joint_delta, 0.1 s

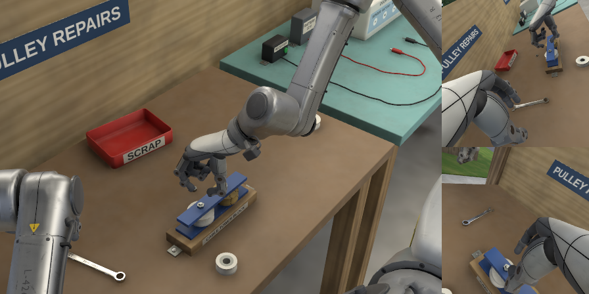R joints 119 42 -130 127 25 -37 133, 558 22 108, 0 15 -99, 93 36 6, 12, tips 16 31 122, 18 71 124, 7 47 80, -11 44 72. L joints 43 77 -23 117 98 -72 -8, 586 324 181, 0 0 -100, -58 82 0, 47, tips 13 -19 134, 26 -82 135, 6 -82 135, -11 -44 71. Torso joints 670. Base. Camera 6 628 861, 50 -61 -61, -77 -64 1

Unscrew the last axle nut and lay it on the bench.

R485496503496490493501500t500500500i500499500m500500500r500500499 L501499500499500500500499t500499499m500500500r500500500 B500500500
